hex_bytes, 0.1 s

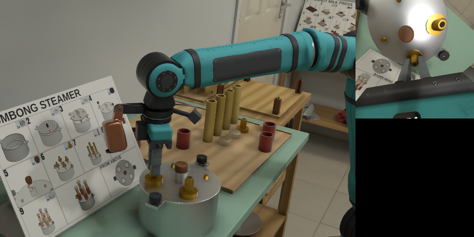R -14 549 1003, 0 100 0, 25 0 -97, 20. Camera 1514, 3 39 92, 100 -7 0

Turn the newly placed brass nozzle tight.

7FF7FB8007FF7FDA96FFF
